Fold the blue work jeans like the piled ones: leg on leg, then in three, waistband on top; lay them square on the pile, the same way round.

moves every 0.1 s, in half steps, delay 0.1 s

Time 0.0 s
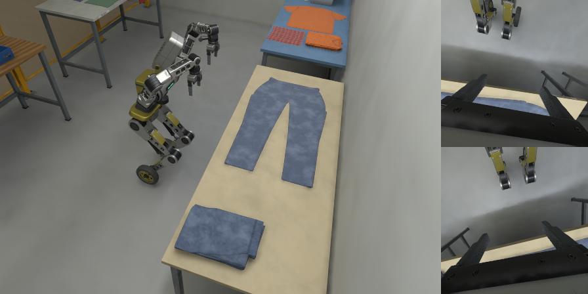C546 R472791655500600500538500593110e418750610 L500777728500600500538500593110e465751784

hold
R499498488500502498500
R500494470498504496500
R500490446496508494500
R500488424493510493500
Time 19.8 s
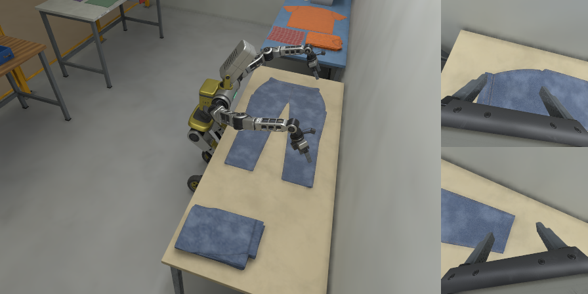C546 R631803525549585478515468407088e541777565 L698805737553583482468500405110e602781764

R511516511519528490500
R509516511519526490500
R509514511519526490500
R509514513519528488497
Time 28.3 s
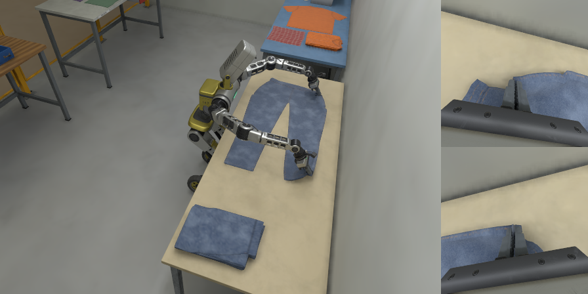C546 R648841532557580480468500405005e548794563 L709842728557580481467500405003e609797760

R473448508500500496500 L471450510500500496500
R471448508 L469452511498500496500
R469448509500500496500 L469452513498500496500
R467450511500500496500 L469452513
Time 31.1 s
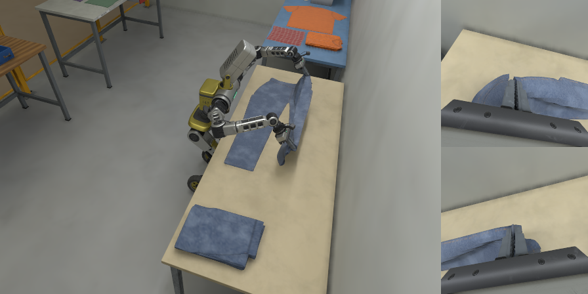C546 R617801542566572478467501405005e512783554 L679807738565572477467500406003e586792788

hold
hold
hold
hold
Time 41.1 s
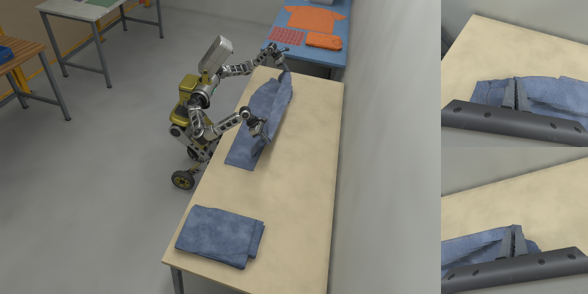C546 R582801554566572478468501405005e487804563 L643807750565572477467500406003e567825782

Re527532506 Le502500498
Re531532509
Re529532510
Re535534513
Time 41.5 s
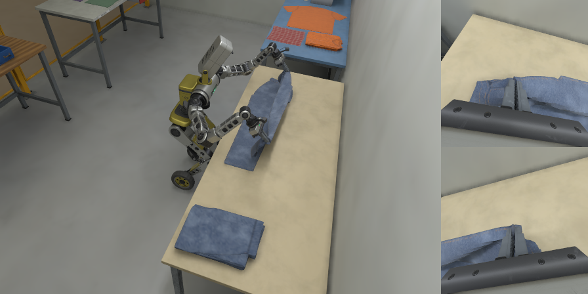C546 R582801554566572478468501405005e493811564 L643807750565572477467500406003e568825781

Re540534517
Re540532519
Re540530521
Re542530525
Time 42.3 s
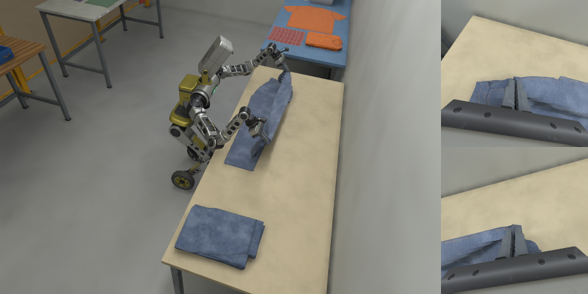C546 R582802554567571478468501405005e508825572 L643807750567571477467499406003e567826782

R496502498492502475500 L498496502492500475500
R496502498490500471500 L496498504490500471500
R496500500490500471500 L496498504490500471500
R496500500490500471500 L496496502492500471500e467546511
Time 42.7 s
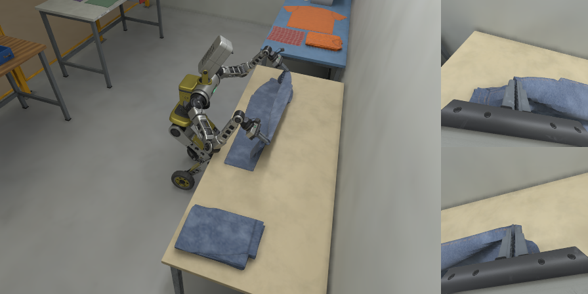C546 R581802554578557473467501405005e503834572 L643807750578557472467499406003e561833787

R496502500490500471500 L496496502492498471500
R494502499490500471500 L496498504490498471500
R500496496500500498500 L502498496503502508500
L503500494
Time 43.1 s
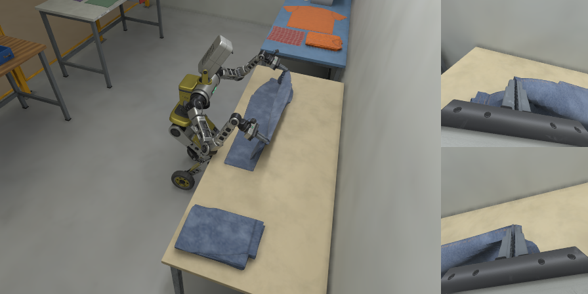C546 R580802554585545471468500405005e498840573 L642807751588537469467499406003e553843788

hold
hold
hold
R500502498500500500500
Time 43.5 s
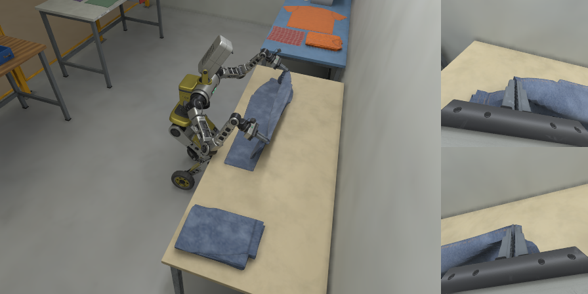C546 R580801554585544471468500405005e498840573 L642807751584545470466499406003e556838789

Re489494493
Re481490488
hold
hold
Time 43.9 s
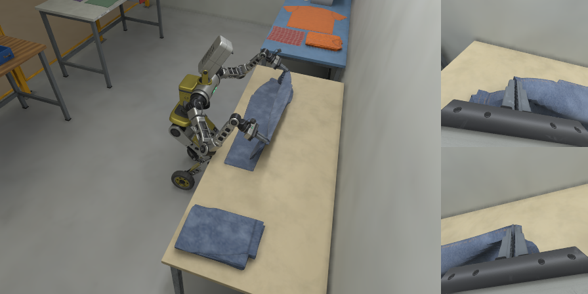C546 R580801554585544471468500405005e496840572 L642807750584545470466500406003e556838789

hold
hold
hold
R500500500
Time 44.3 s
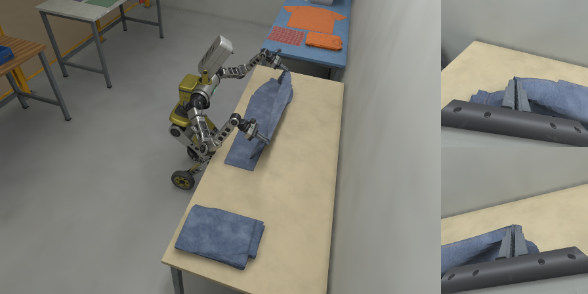C546 R580801554585544471468500405005e496839572 L642807750584545470466500406003e556838789

hold
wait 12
Re494498502 Le494496502
Re490496503 Le490494503
R498500500e488494503 Le488494501
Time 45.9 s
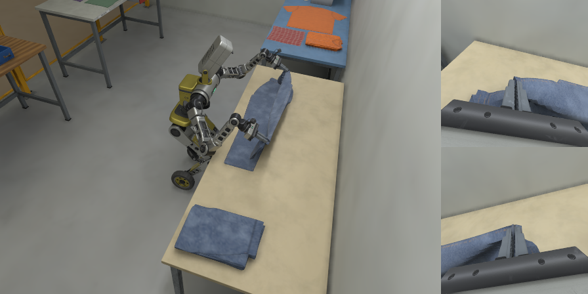C546 R580802554585544471468500405005e496839572 L642807750584545470466500406003e556838789

Re488494505 L500502500e488494501
R500502500e486492505 Le486490503
Re485490507 Le484488503
Re483488509 Le482488501
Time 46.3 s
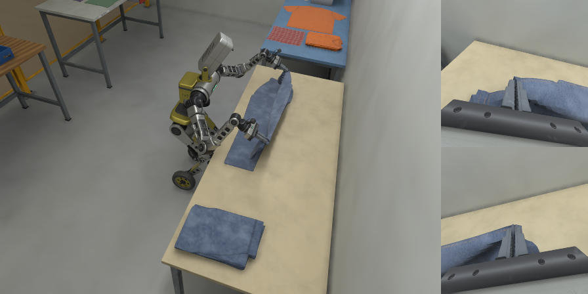C546 R580802554585544471468500405005e493838573 L642807750584545470466500406003e553836789

Re483488509 Le480486500
Re481486512 Le480484500
Re481484512 Le478482500
Re479482512 Le478482500
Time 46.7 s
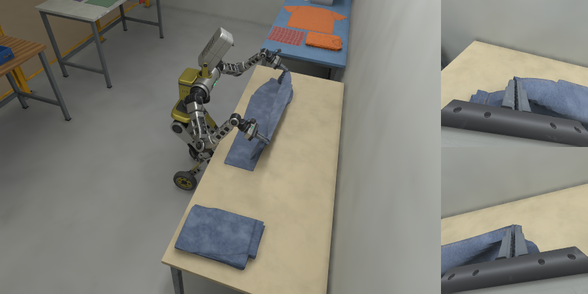C546 R580802554585544471468500405005e489835575 L642807750584545470466499406003e550833789

Re481482512 Le478482498
Re481482514 Le480482498
Re483482513 L500500502e480480498
Re483482513 Le480480496
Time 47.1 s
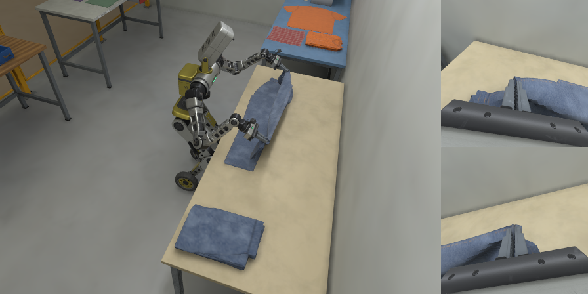C546 R580802554585544471468500405005e485831578 L642807750584545470466500406003e545828789

Re483480513 Le480480496
Re483480515 Le480478496
Re483478515 Le480478496
R498498498e483478515 Le481478494
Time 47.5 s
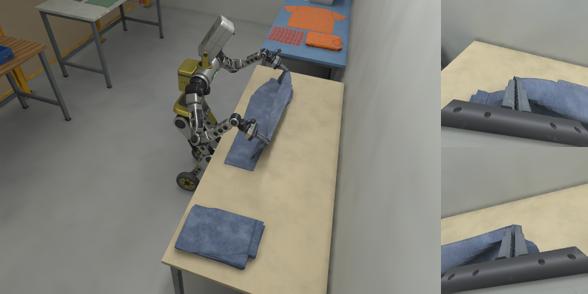C546 R580802554585544471468500405005e481827581 L642807750584545470466500406003e541824788

Re485476515 Le481476494
Re487480513 Le484478495
Re489482511 Le488482497
R500498500e493486507 L500498500e490486497
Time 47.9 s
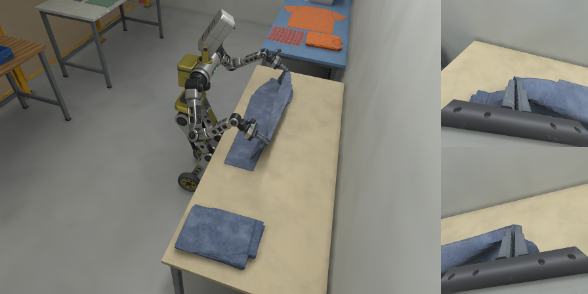C546 R580802554585544471468500405005e478822584 L642807750584545470466499406003e537819787

Re495488506 Le494488497
hold
hold
Re498496500 Le498496500
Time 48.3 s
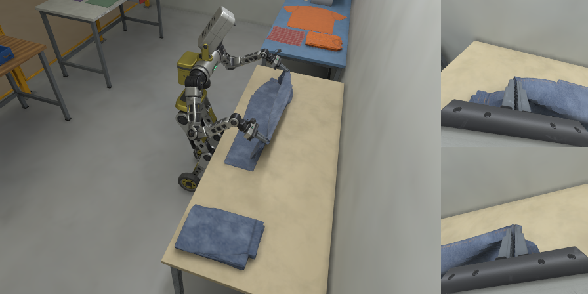C546 R580802554585544471468500405005e477820586 L642807750584545470466500406003e536817786

hold
L498498502
hold
hold
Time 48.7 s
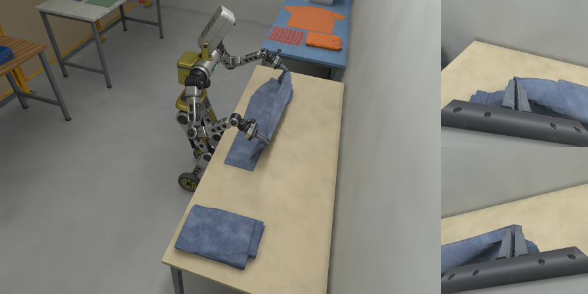C546 R580802554585544471468500405005e476819586 L642807750584545470466500406003e535816786

hold
hold
R498500498498500494500 L500498500498500494500
R498500498495500486500 L498496502495498486500
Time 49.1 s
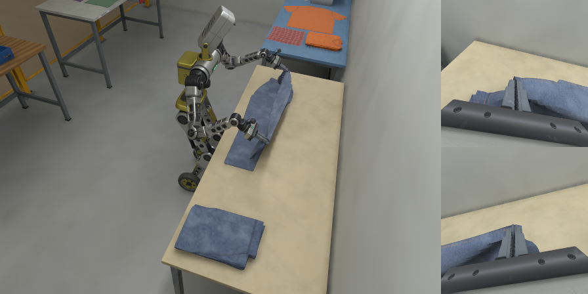C546 R580802554585543471468500405005e476819586 L642807750584545470466500406003e535816786

R496500500492500479500 L496496502494498478500
R494502500492500475500 L496496504492500473500
R494502499490500473500 L496496504490500471500
R494502499490502471500 L497496506490498471500
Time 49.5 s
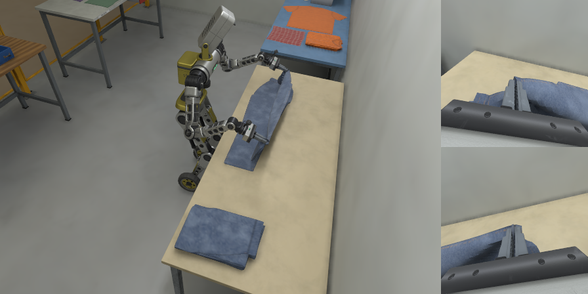C546 R579802554591528470468500405005e472824591 L641806751590528468466499406003e529820784

R492502499490502471500 L494496504491498469500
R492502501490500471500 L494494504491498469500
R492502501490500471500 L494494504490500471500
R492502501492500471500 L494494504490500471500
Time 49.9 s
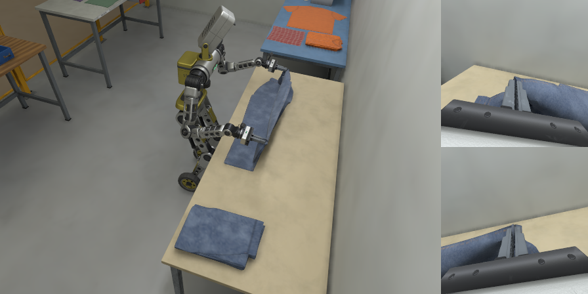C546 R578803554594508468468500405005e466828598 L640805752594508467467500405003e522825782

R492500501492500471500 L493496507489498469500
R490500499490500471500 L493494507490498471500
R492502499492502477500 L495496506492498477500
R494500500495502482500 L496498504495500482500
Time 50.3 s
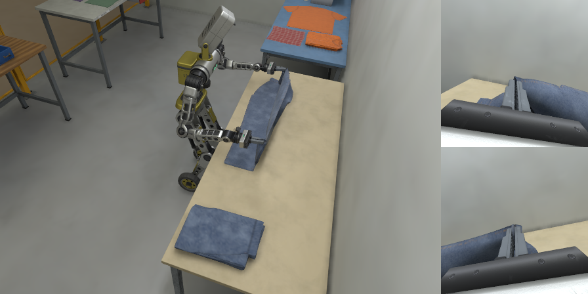C546 R576803555594483469468500405005e459827598 L639804753593483468468500405003e518819790

L498498502497500490500
R498498498
hold
L500498502
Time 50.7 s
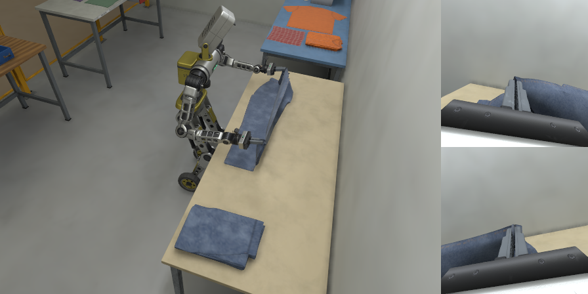C546 R575804555592478469468500405005e458826598 L638804753592477469468500405003e520815795

hold
hold
hold
hold
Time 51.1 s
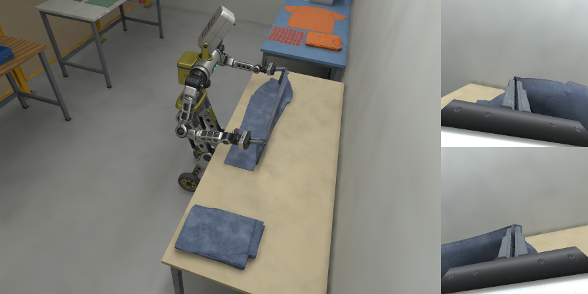C546 R575804555592478469468500405005e458826598 L638804753592477469468500405003e520814795

hold
hold
R498508500 L496506502
R494518500500500498500 L488516505
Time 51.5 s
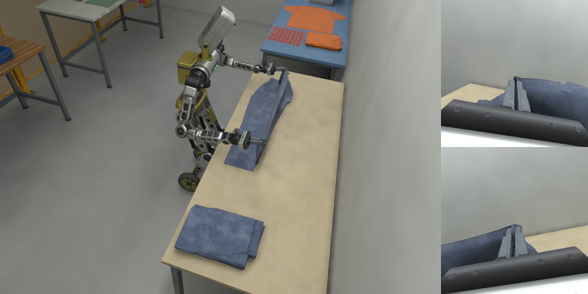C546 R575804555592478469468500405005e458826598 L638804753592477469468500405003e520814795

R488528503 L483526507
R482534505 L479530508498500500500
R478538506 L477532508
R478538506 L477534510
